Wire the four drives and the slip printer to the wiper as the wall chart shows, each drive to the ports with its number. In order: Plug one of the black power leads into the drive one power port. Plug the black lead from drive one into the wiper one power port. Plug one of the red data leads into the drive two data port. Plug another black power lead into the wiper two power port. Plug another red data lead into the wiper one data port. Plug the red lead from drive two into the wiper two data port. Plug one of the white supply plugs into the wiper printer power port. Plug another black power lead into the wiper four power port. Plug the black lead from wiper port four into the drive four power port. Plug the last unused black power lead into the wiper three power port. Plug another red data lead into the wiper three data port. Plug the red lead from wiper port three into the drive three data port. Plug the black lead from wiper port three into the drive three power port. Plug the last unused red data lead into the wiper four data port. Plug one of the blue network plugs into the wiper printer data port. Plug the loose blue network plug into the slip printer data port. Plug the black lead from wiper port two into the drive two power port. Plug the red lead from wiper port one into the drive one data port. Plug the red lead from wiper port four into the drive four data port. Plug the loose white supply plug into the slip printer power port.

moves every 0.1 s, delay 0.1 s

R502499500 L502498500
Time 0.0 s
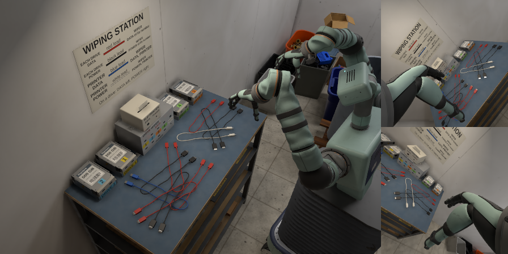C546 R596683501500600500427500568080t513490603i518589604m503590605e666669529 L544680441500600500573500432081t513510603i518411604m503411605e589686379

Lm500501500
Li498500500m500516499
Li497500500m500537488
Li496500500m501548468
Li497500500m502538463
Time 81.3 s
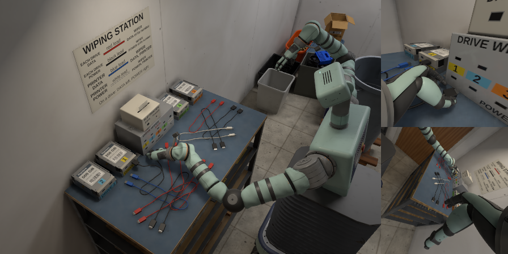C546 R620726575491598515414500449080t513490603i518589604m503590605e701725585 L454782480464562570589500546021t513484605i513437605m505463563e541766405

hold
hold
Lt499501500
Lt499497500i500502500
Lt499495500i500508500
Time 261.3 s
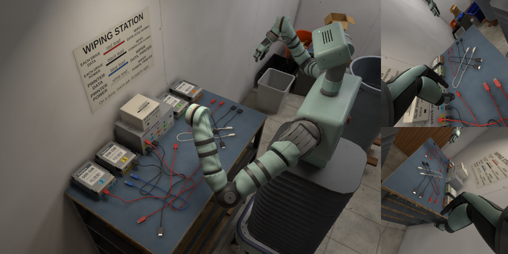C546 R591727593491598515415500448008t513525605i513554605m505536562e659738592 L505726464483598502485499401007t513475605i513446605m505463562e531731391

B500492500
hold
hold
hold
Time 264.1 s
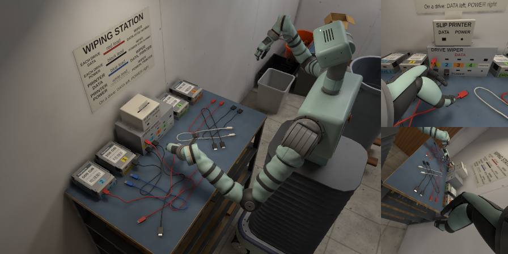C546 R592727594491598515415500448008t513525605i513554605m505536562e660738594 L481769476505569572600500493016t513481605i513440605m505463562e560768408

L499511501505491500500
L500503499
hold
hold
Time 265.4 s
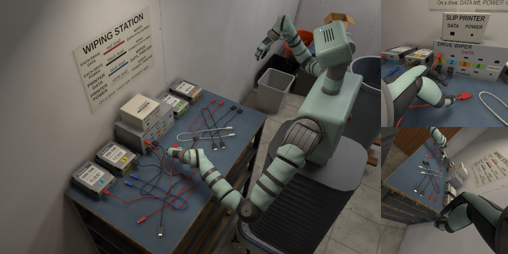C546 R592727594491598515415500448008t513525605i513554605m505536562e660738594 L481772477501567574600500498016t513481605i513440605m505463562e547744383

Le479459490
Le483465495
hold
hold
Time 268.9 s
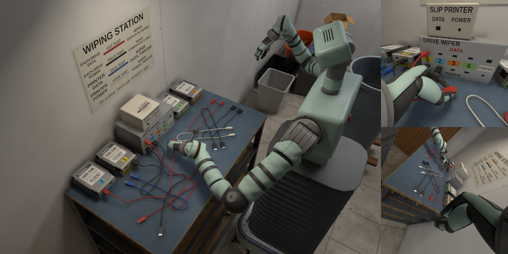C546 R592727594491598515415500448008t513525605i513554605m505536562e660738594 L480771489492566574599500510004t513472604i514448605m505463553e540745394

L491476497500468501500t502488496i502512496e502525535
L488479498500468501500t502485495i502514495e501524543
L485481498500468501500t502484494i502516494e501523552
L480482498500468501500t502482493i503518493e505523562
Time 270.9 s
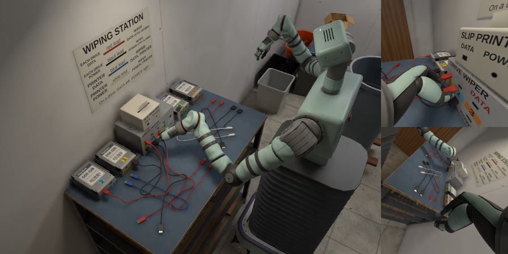C546 R592727594491598515415500448008t513525605i513554605m505536562e660738594 L461762488448571548567500574004t515472604i514448605m505462553e541758429

L496498500t500492498i501508498
L498499499500499500500
L499499499500497500500
L500499499500495500500i501509497
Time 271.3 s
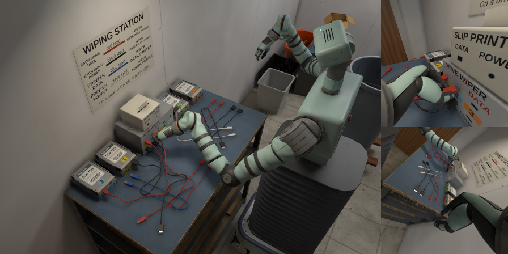C546 R592727594491598515415500448008t513525605i513554605m505536562e660738594 L459762488448571548568500574004t514472604i513448605m505462553e540757429

L500499500500493500500
L500499500500492500500
L500499501500492500500t502490497i501509497
L500499503500492501500t503488496i502511496
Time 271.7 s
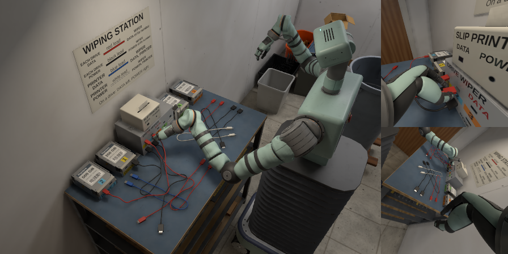C546 R592727594491598515415500448008t513525605i513554605m505536562e660738594 L459762488444571542560500580004t513472604i513448605m505462553e541757435

L501499503500494501500t503486495i502513495
L500499502500497500500t504484494i503515494
Lt504483494i503517493
Lt504481493i503519492
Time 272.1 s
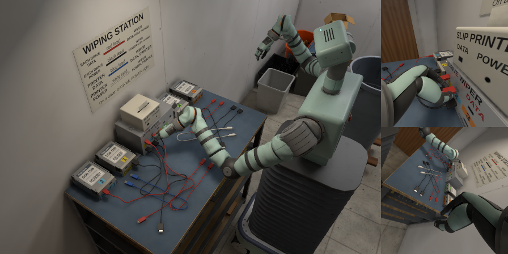C546 R592727594491598515415500448008t513525605i513554605m505536562e660738594 L459761489441571538554500584003t513471604i514448605m505462553e542757438

hold
hold
hold
hold
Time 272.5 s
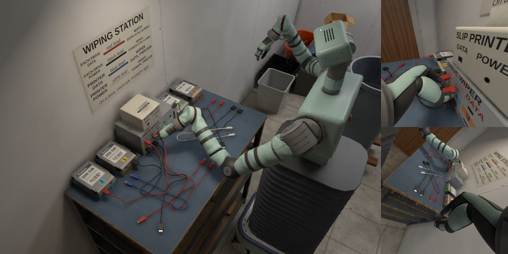C546 R592727594491598515415500448008t513525605i513554605m505536562e660738594 L459761489441571538554500584003t513471604i513448605m505462553e542757438

hold
L501501500506498507500
L501503500511497515500e512512491
L501503499512497517500e515514493
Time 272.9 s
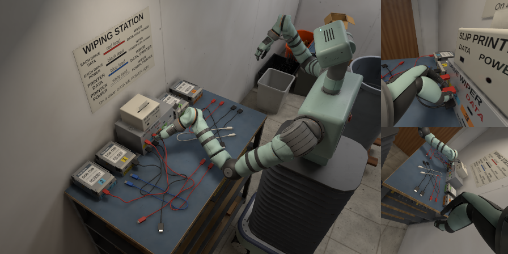C546 R592727594491598515415500448008t513525605i513554605m505536562e660738594 L460762489431558543552499585003t513471604i513448605m505462553e544760436

L501502500511497514500e514512497
L499501501509497507500e510508505
L498500501506497501500
L498499501500500501500e505502508
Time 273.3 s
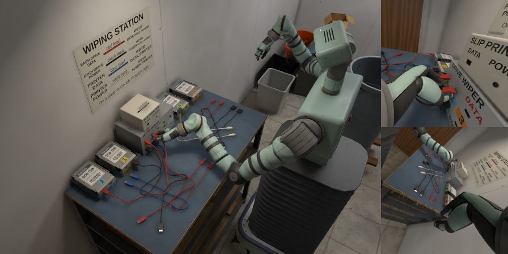C546 R592727594491598515415500448008t513525605i513554605m505536562e660738594 L460762490425548546549493587003t513471604i513448605m505462553e549764437

L497499501495503503500e506502505
L497499502499501501500e506502509
L498499501504498498500e504501512
L498500501504498498500
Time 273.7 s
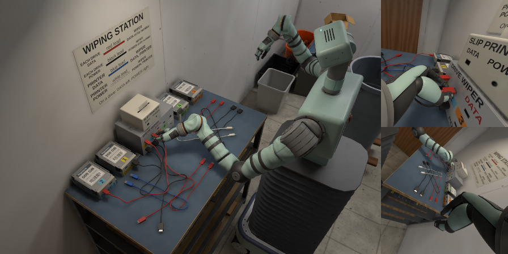C546 R592727594491598515415500448008t513525605i513554605m505536562e660738594 L459762490425548546549494587003t513471604i513448605m505462553e552765440

hold
L498499501
hold
Lt506481492
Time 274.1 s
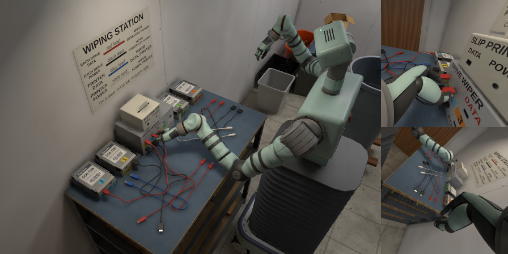C546 R592727594491598515415500448008t513525605i513554605m505536562e660738594 L459762490425548546549493587003t512471604i513448605m505462553e552765441

hold
hold
hold
Lt505483494i503517494
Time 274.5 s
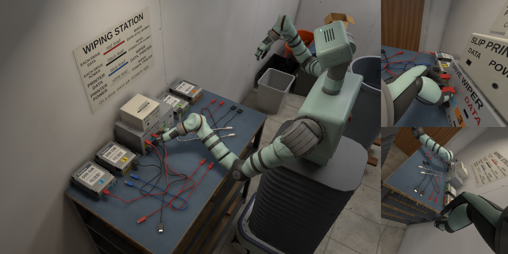C546 R592727594491598515415500448008t513525605i513554605m505536562e660738594 L459762490425548546549493587003t513471604i513448605m505462553e552765441

L499499500t502492498i501508498
L499499500499501501500t500501500i499500500
L499499500498503502500i500499500
L502500498498504502500t500502500i500499500
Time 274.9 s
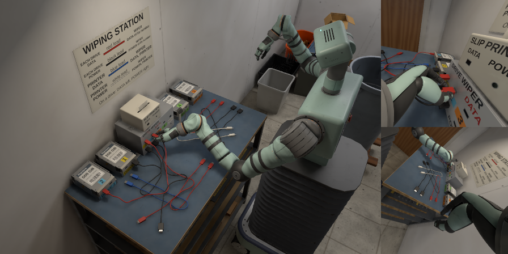C546 R592727594491598515415500448008t513525605i513554605m505536562e660738594 L459762490425547546550495586005t513472604i513446605m505462553e552765440

L506499495498503501500t500502500i500499500
L508499493498503501500t500504500i500497500
L508499493498503501500t500506500i500495499m500502503
L508499493498502501500t500506500i500495500m500502504
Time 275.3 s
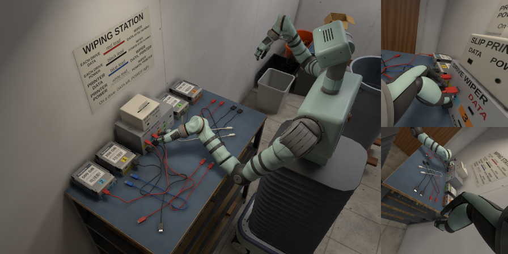C546 R592727594491598515415500448008t513525605i513554605m505536562e660738594 L462763488427548548555499584011t512477604i513443605m505463554e554767435

L507499493499502501500i500498500m500501507
L504500495499502501500
L501499498m500499505
hold
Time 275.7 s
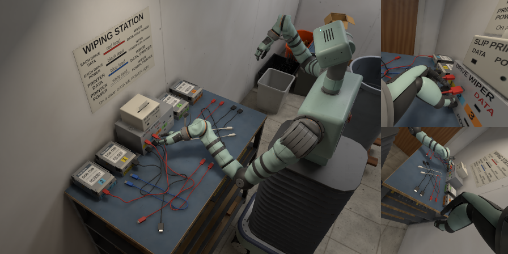C546 R592727594491598515415500448008t513525605i513554605m505536562e660738594 L464763487427548549556501583015t512480604i513441605m505464561e555768432

Lm500500502
Lt500498500i500502500
L500499499t500496500i500504500m500500501
L500500499
L500500499i500504500
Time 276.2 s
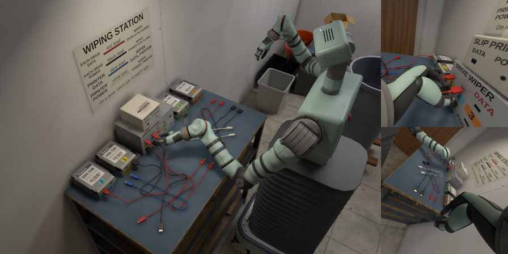C546 R592727594491598515415500448008t513525605i513554605m505536562e660738594 L463763487427548549556501583011t512477604i513444605m505464562e555768432

L499500499t500497500i500504500
L499500499i500504500
L500500499i500504500
L500501499t500497500i500504500
